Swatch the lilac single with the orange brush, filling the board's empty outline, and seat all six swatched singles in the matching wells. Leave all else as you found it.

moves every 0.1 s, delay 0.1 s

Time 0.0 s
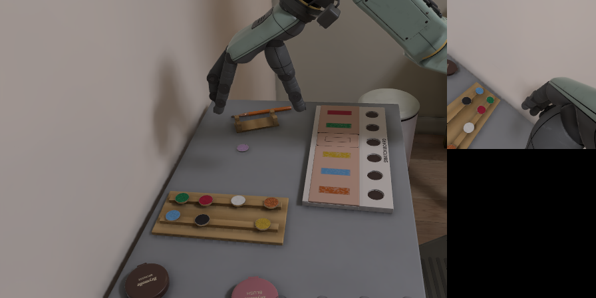C535 R505592409500600500402500519115t519487648i527625649m505626650r484626645e603587422

hold
B495500500
B483500500
B470500500
B462500500
B462500500
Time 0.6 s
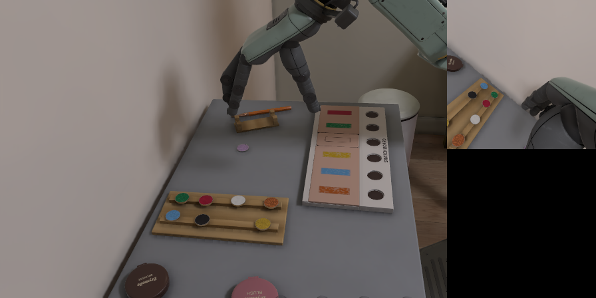C535 R516592407500600500402500519115t519487648i527625649m505626650r484626645e614587420

B470500500
B484500500
hold
hold
hold
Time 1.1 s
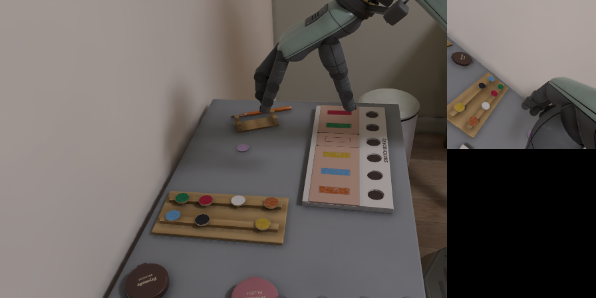C535 R524592405500600500402500519115t519487648i527625649m505626650r484626645e622587418

hold
hold
hold
hold
hold
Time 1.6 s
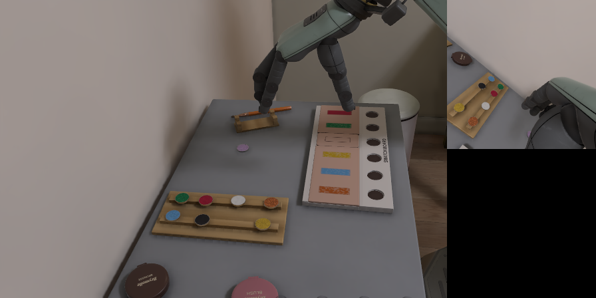C535 R524592405500600500402500519115t519487648i527625649m505626650r484626645e622587418

hold
hold
Ri499500500m500497500
Ri497500500m500477497r500485501
Ri494500500m501444479r500454492
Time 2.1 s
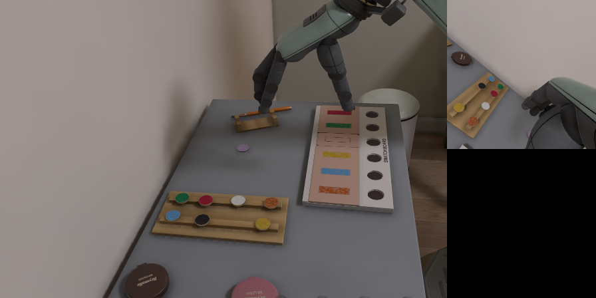C535 R524592405500600500402500519115t519487648i526625649m505619650r484623646e622587418

Ri494500499m502435451r502428461
Rm502455447r503441441
Rm502483463r503471449
Ri499504499
Rm500499495r500499492
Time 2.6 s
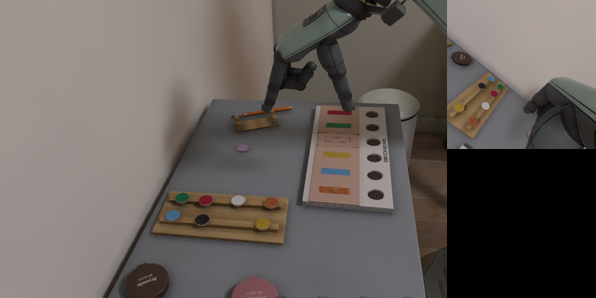C535 R525592405500600500402500519082t520487647i520623649m508553591r487547585e622587418

Rt500501500i499500500r500501494
R498500505500502500500t500504501i500494501m500500499
R496500512500505500500t500507501i500490501
R491500523499509500500t500509501i500489500
R486500533499514499500t500510500i500490500
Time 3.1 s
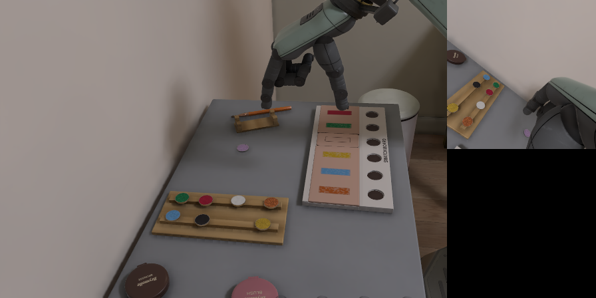C535 R523592411500600499403500526070t520494649i520613650m508553590r487549580e620587419

R484499540499517499500t500511500i500490500
R483500544500519499500t500511500i500490497
R483500545500519499500t500510499i500489491
R483500544500519500500t500510495i501490486
R482501544500519500500t501511487i502491484
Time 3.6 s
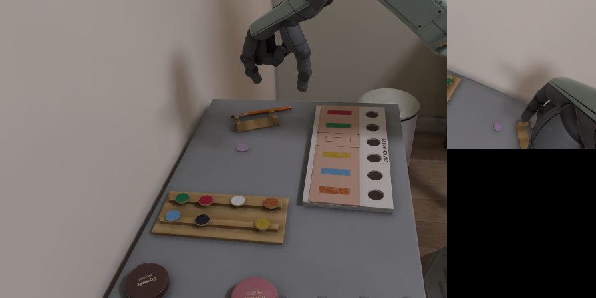C535 R514592434502600497418503558043t520511647i520595641m508553590r487549580e611583424

R482503544500519499500t502511482i502491489
R483508543500519499500t502508485i502491495
R484514542500519500500t501508492i501490499
R486522539500519500500t500509497i501495500
R487529534500519500500t500509499i500496500
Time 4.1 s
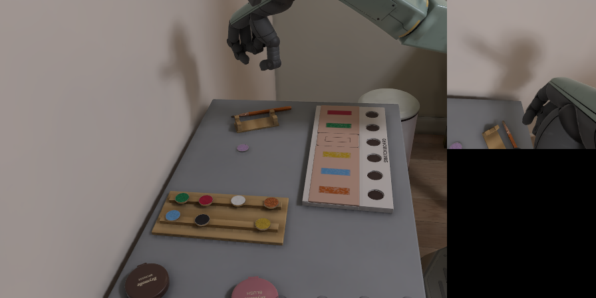C535 R505599458502600495444506583021t522527629i523581630m508553590r487549580e601578430

R488535528500519500500t500507500
R490539524500519500500t500498500i501495499m500500499
R492542519500518499500t500495500i500499500m500499500
R494544516500518499500t500499500m500500501
R496538511500516500500t500501500i500500499m500500501
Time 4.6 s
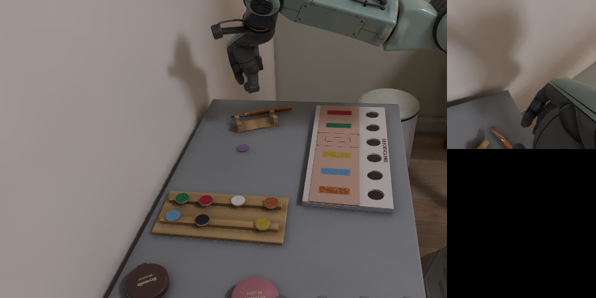C535 R500620471502600492477508597017t522529629i523578630m508552590r487549580e594573434

R497530507500512501500t501508498i501493497m500500497r500500498
R499518503500507500500t500501500i500501500m500500499r500500501
Rt500501500r500500501
R500500499t500500501m500500502
hold
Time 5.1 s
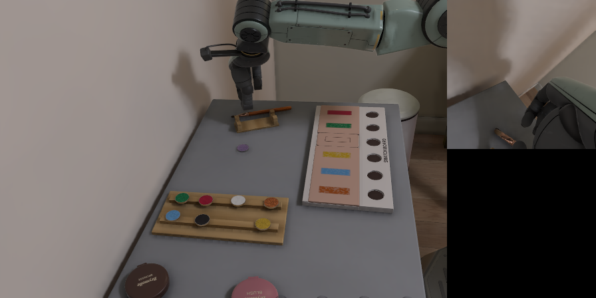C535 R499629473501600492489508599014t522533628i523579630m508552589r487549580e591571434

Rt500500501
R499505500501500501500t500503500i500496500
R499511499t500505500
R499515499502500500500i501495501
R499515500502500500500i500497500
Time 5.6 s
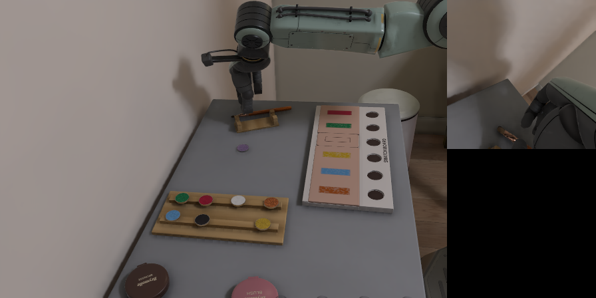C535 R499633473501600494489506599007t522537629i524575630m508552590r487549580e591571434

R499513500
R500510500t500498499i500499499
R501506500t500502498i501495498m500500498r500500498
Rt500499500i500500501m500501500r500499500
Rt500501500i500499500r500499500
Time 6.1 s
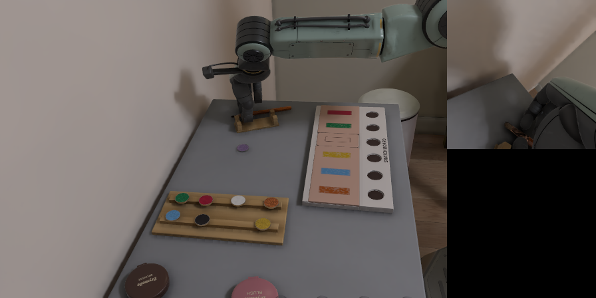C535 R499637473500600495489505599004t522539628i524571630m508552589r487548579e591571434

Rt500500501i500503501m500500501r500500501
Rt500500501i500501501
Rt500503500i500497501
Rt500505500
Rt500505500i500496501
Rt500504500i501496500
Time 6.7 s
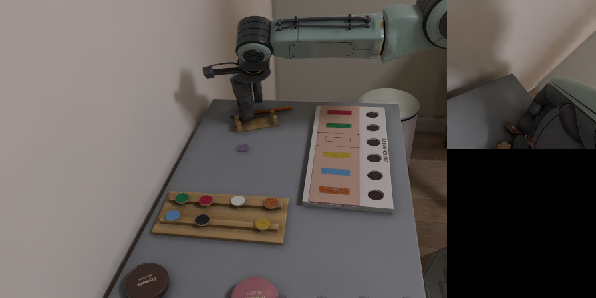C535 R499637473500600495489505599000t523543628i524569630m508552589r487548580e591571434

Rt500503500i501495500
Rt500499500i500499500
Rt500502498i500498498m500500499r500500499
Rt500503498i500498498m500500497r500500497
R500496499t500505498i500496499m500500496r500500496
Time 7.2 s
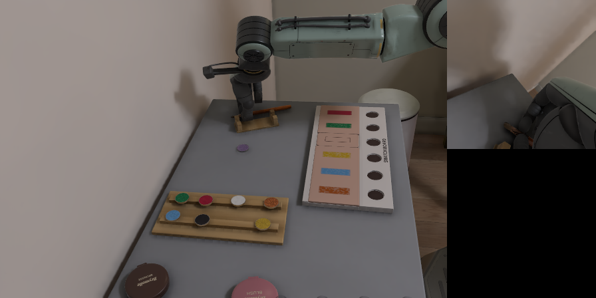C535 R499637473500600495489505599000t522544628i525567630m508552588r487548578e591571434

R500488499i501496499m500500496
R499483499503496497500i501495498m500500496r500500496
R498482497506491493500t501505498i501494497m500500496
R498483493507489490500t501506498i501493496m500500496r500500497
R498485490508487489500m500500496r500501497
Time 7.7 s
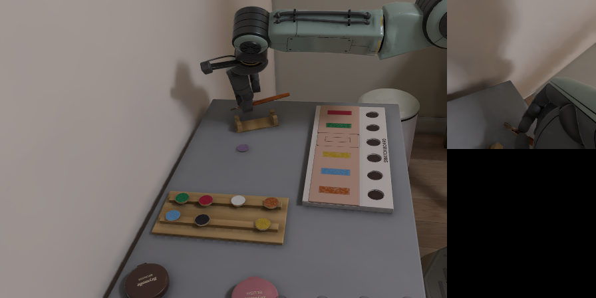C535 R499629471510600502478500598000t522545628i525567631m508552582r487548573e590570432

R499488487508487489500t501507497i501492495m500500496r500501497
R499491484508487489500
R499494482508487489500m500501497r500501497
R500497481508487489500
R500499481508487489500
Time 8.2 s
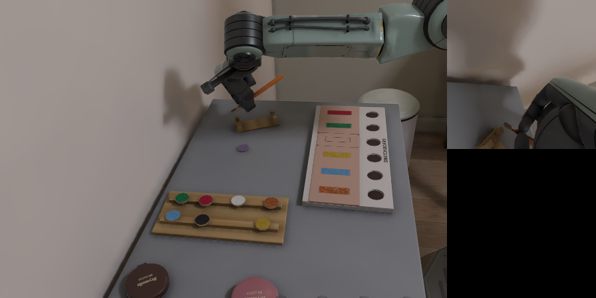C535 R499625463527594522454493588000t522545628i525567631m508553577r487550569e587568425

R500500481508487490500m500501499r500502499
R500500481508487490500
R500501481508487489500
R500501481507487489500
R500502481507487489500
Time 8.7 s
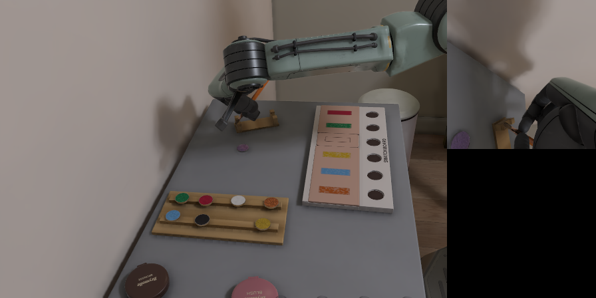C535 R499624454538582544432493573000t522545628i525567631m508554576r487552568e586567418

R501503480508487490500
R501504481508487490500
R501506483507487490500
R501506485507488491500
R501505490505493494500
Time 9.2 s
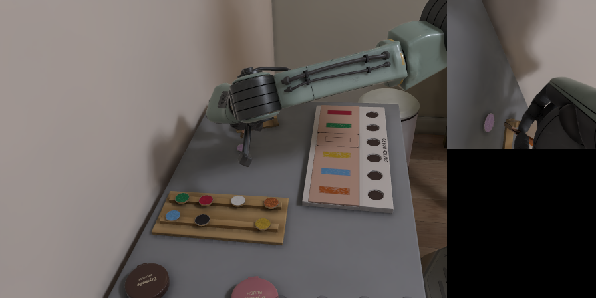C535 R500626444539565565414499552000t522545628i525567631m508554576r487552568e587567411

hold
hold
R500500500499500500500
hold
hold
